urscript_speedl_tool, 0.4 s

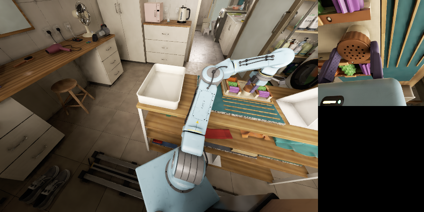R 569 422 503, 0 100 0, -15 0 -99, 56. Base. Camera 493, 0 75 66, 100 0 0

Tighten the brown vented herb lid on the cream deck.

speedl(in_tool([-0.001, 0.002, 0.000, 0.00, 0.00, 0.02]), a=5)
rq_move(7)
set_base([0.000, 0.000, 0.000])
